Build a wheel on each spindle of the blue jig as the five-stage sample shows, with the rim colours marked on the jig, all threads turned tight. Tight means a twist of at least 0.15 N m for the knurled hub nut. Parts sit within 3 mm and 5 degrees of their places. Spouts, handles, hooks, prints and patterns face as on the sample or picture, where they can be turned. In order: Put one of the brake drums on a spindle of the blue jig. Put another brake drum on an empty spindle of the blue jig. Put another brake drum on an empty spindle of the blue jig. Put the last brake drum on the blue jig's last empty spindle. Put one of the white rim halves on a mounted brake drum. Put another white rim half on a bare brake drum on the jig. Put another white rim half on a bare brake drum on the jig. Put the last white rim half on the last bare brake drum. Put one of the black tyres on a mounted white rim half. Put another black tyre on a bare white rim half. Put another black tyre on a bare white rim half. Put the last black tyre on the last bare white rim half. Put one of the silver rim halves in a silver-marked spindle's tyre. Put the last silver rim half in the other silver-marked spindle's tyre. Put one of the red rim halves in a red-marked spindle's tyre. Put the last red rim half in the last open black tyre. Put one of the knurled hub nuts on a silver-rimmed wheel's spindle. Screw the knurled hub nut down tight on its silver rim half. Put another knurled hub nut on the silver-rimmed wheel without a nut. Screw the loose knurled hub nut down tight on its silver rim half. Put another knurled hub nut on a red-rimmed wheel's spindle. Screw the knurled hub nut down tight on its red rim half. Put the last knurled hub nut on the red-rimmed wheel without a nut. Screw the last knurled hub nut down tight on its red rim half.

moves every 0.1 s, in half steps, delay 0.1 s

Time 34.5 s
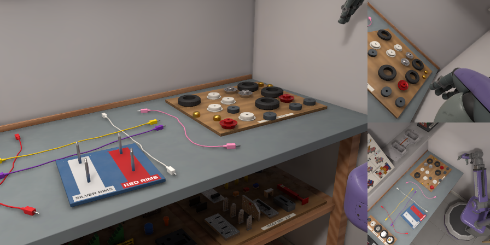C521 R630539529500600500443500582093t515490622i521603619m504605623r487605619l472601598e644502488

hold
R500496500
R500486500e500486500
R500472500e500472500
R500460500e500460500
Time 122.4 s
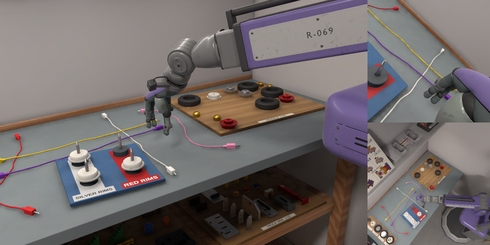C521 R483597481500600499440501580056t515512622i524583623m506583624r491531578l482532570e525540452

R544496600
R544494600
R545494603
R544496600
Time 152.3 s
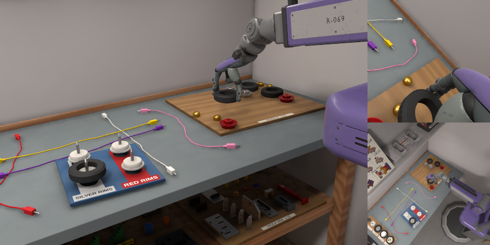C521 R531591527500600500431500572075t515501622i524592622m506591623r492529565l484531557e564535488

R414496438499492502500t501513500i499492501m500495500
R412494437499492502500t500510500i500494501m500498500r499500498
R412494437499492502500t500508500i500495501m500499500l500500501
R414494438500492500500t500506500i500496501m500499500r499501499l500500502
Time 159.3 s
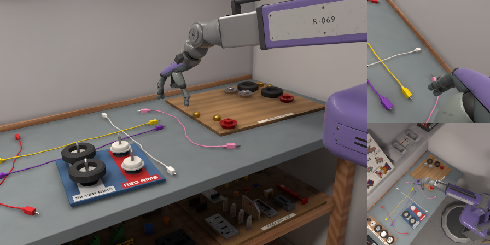C521 R493592528499600500425500566093t515493622i524601620m507602623r492531578l481532570e533537494

R576500587501508498500
R575500584500508500500
R577500585500508500500
R575500584501508498500
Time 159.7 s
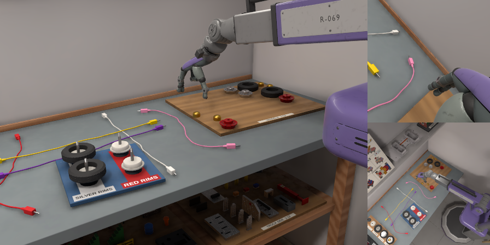C521 R509592546499600499428500570093t515493622i524601620m507602623r492531578l481532570e545538508

R575500584501508498500
R575500584501506498500
R575502584502506501500
R575502584502508501500
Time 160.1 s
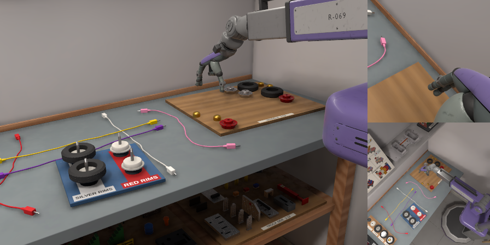C521 R525593563500600499432501573093t515493622i524601620m507602623r492531578l481532570e556538523

R576500582501508498500
R575500584501508498500
R575500584501508498500
R575502584500508500500
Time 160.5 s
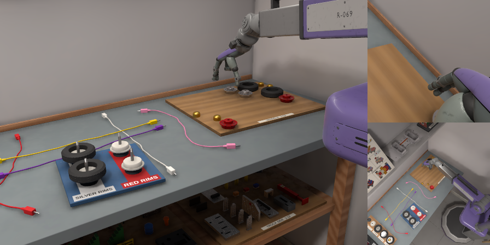C521 R540593581500600499436500577093t515493622i524601620m507602623r492531578l481532570e568539539

R574504583502506501500
R573510580502506501500
R568516572501506498500
R551522555501506498500
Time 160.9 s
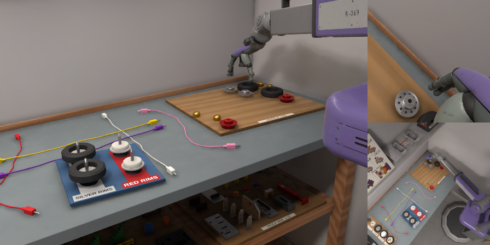C521 R556595599499600499439500580093t515493622i524601620m507602623r492531578l481532570e581541555

R531526533
R514522516
hold
R503500499
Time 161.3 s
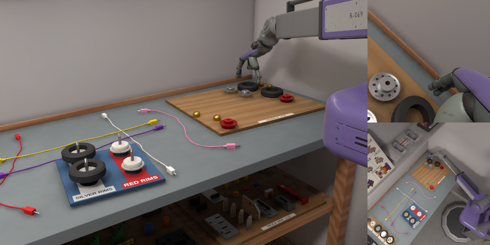C521 R563600607500600499442500581093t515493622i524601620m507602623r492531578l481532570e586545563

hold
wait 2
R499496497
R498496496
hold
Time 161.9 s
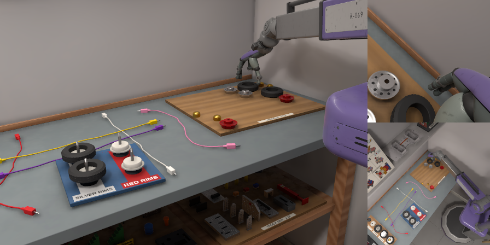C521 R563601607500600500442500581093t515493622i524601620m507602623r492531578l481532570e586546563

hold
R501498498
hold
R501500498
R501506498
R504514498
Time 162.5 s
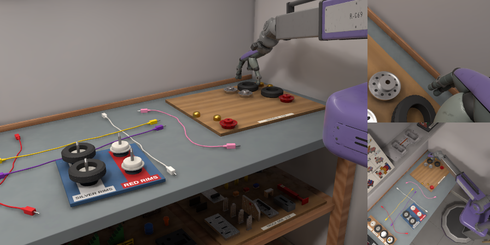C521 R563601607500600500442500581093t515493622i524601620m507602623r492531578l481532570e586546562

R504522498
R501526498t500501500i500501500m500499500
R501522498t500505500i500498501m500496500
R501514498t500508500i500495502m500492500
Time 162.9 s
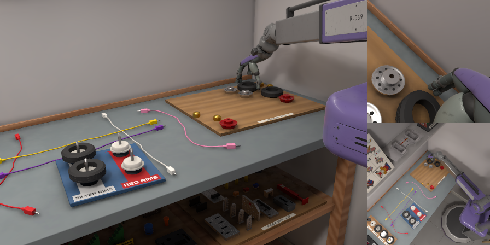C521 R563606607500600500442500581092t515494622i524602620m507601623r492531578l481532570e586550562

R501506498t500504500i500491503m500496500
Rt500504500i500496501m500496500
Rt500502500m500501500
Rt500513500i500495501m500494500r500499499l501500499
Rt501529498i499486502m500485499r500499496l501499497
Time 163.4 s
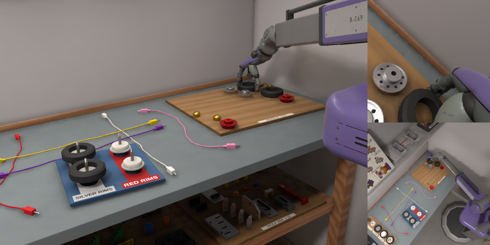C521 R563607607500600500442500581080t515500622i524595622m506595623r492531578l481532570e586552562

Rt503542493i499478502m499478498l502499496
R501494498t502534496i499482502m499483499r500499496l502500496
R499478497t502530497i499484502r500499496l502500496
R495458492t501525498i499487502m500487499r500499496l501500496
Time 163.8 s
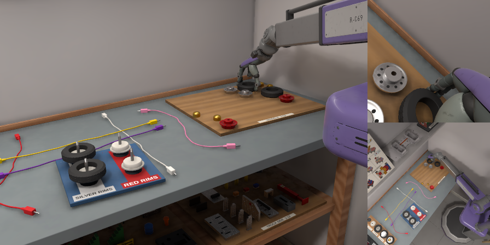C521 R563607607500600500442500581074t515503622i524593622m506592623r492530574l483531566e586551562

R483438478t501520498i499491501m501491499r500499496l501499496
R467428459t501515499i499494501m501494499r500499496l501499496
R450442436t501512500i499496501m500497500r500499496l501500496
R439462420t501509500i499497500m500498500r500499496
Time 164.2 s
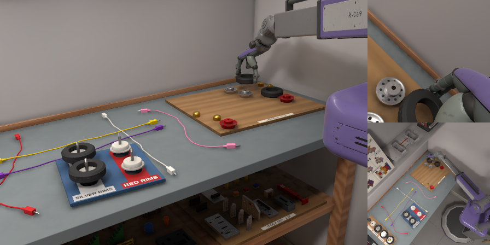C521 R560596603500600500442500581075t515502622i524592622m506592623r492529569l484530561e583542558

R432480412t501507500i499498500m500498500r500500497l500501499
R431490410l500500502
R432496409t500508500i500495501m500497500r499501499
R434496408t500511500i500494501m500495500r499501498l500500501
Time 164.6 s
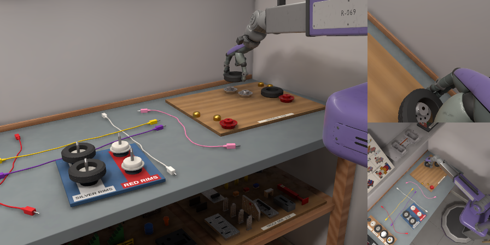C521 R546591585500600500442500581076t515502622i523594622m506593623r492529566l483531558e572537541

R435494406t500512500i500493501m500494500l501500500
R435494406499498502500i499493501r500500497l501500499
R438494406t501514500i499493501m500494500r500500497
R439494404t501510500i499496501m500496500
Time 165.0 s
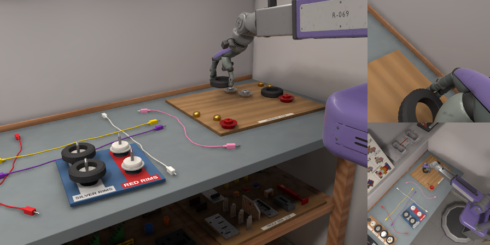C521 R532591566500600500441500581076t515502622i524593622m506592623r492529566l483531558e561536523

R441494405t500508500i500497501m500497500
R439496404t500506500i500497501m501498500r500501499l500500502
R442496403t500510500i499494501m501495500r500501500l500500503
R444494404t500513500i499493501m500494500r499500499l501500502
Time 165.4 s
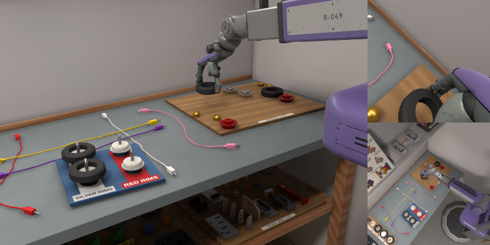C521 R519590546500600500441500581076t515502622i524594622m506593623r492529565l483531557e551536505

R445494403l501500500
R446494404t501515500i499493501m500493500r500500498
R446494401500498500500t501511500i499495501m500495500r500500497l501500499
R447494399t501508500i500497501m500497500r500500498
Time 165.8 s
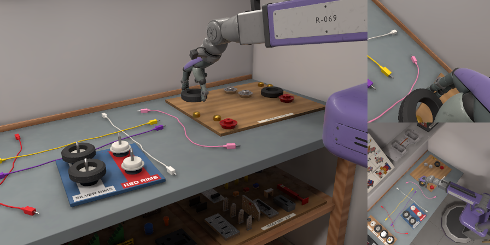C521 R507589526500600500441500581076t515502622i524593622m506592623r492529565l483530558e542535487

R450494399t500506501i500497501m500498500r499500500l501501502
R450494399t500510500i499494501m500495500
R451494400t500514500i499493501m500494500r500500499
R453496401497498501500t501517499i499492501m500492499r500500498l501500500
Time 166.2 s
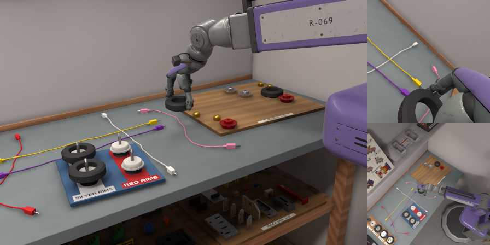C521 R495588505500600501441499580076t515501622i524594622m506593623r492529565l483531558e533534468

R452496398t501518499i499492501
R454494399t501513500i499495501m500495500l501500499
R455494397t500509500i500496501m501496500
R457494398t500506500i500497500m501497500l501500501
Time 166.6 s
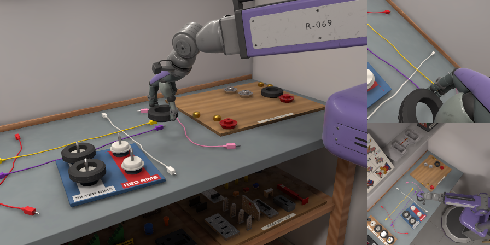C521 R485588484500600501440500580075t515502622i523594622m506593623r492529565l483531558e526533451

R458496397t500511500i499493501m500494500
R458496397m500494500
R461498403i499494501l501500500
R465500413t500508500i500496501m500496500
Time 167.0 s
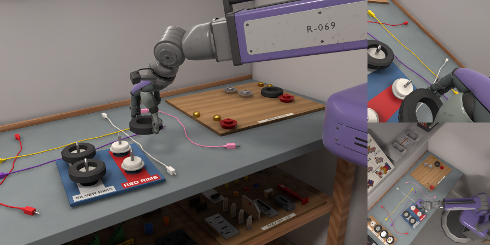C521 R475587462500600501440500580076t515502622i523593622m506593623r492529564l483531558e518533434

R475504433t500506500i500497500m500497500l501500501
R486506458t500504500i500498500m500498500r499500501l501500503
R494504480t500509500i499494501m500495500r499500503l501500504
Ri499495501r499500500l501500502
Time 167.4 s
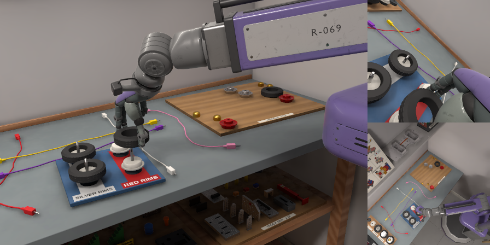C521 R470588449500600501440500580076t515502622i524594622m506593623r492529564l483531558e513534423

Rt500507500i499496501m500496500
Rt500505500i500498500m501497500r500500499
Rt500504500m501498500r500500501l501501502
Rt500503500i500498500r500501502l501501504
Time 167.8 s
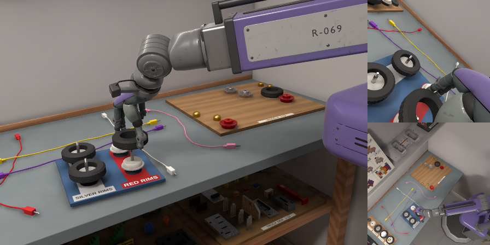C521 R469588447500600500440500580076t515502622i523594622m506593623r492529567l483530559e513534422

R503498502t500502500m500498500r500501503l501501505
Ri500499501m500499500r500501504l500501505
R503500502t500502500
Rr499500502l500500504
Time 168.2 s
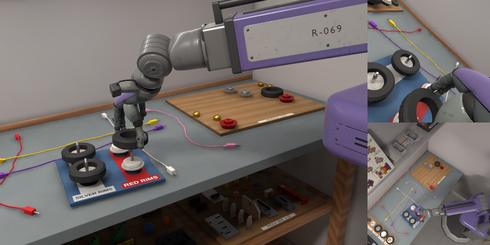C521 R469588447500600500440500580077t515502622i524594622m507594623r492530571l483531564e513534422

Rt500503500i499496501m500498500r499500502
Rt500510500i499493501m499494500r499500500l501500501
R502504501t501518500i499490502m499490500r500499496l501500497
R502516501t501521500i499490502m500490500l502500496
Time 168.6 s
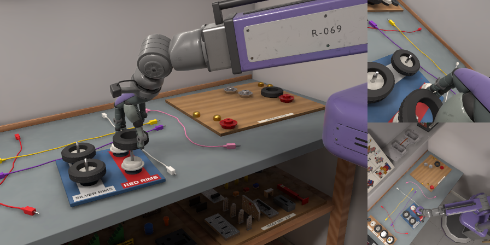C521 R469589447500600500440500580076t515502622i524593622m506593623r491530574l482531566e513534422

R502530501t501519499r500499496l502500496
R502540501t501518499i499492501r500499496l501500496
R502540501t500516500i500493501m500493500r500499496l501500496
R502536501t500513500i500494501m500495500r500499496l501500497
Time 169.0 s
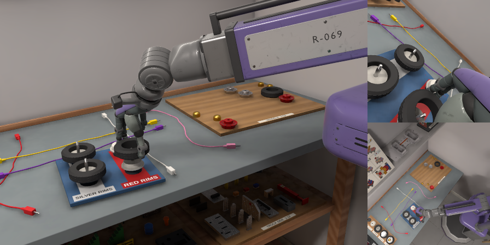C521 R469596447500600500440500580075t515502622i524592622m506592623r492529569l483531561e513539423

R502528501t500507500i500497500m500497500r500500499l501500500
R503522499t501500500i499500500m500499500r500501502l500500502
R503512499i499500500m500501500
R502506501t500499500i500501500
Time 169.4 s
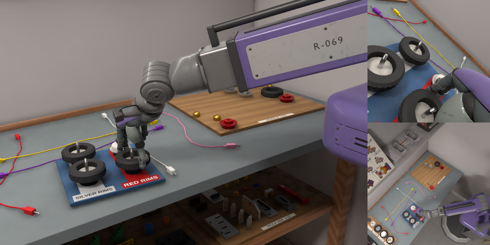C521 R469602447500600500440500580077t516501622i524593622m506593623r492529569l483531560e513544423

R502500501m500501500
Rt499499500i500501500m500501500
Rt499495500i500504499m500505500r500500501l500500501
Rt499492500i500507498m500508500r500501503l500501504
Rt500495500l500501505
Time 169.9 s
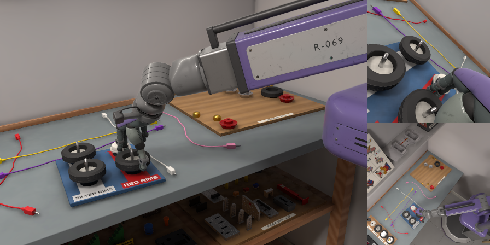C521 R469602447500600500440500580082t515498622i524596622m506595623r492529570l483531561e512545423

Ri500503499r500501503l500501505
Rr499501503l499501504
R503488502r499501503
R504472505r500501503l500501502
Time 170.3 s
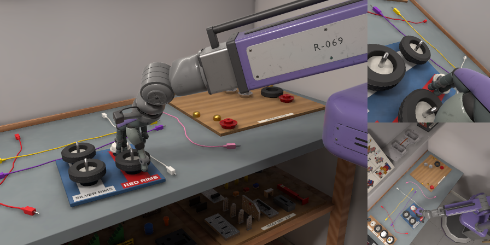C521 R469602447500600500440500580093t515493622i524601620m506601623r492531574l482532566e512545423

R510456522500502500500r500500502l500501502
R520448548500506500500l501500503
R534456575500510500500
R541474591500512500500
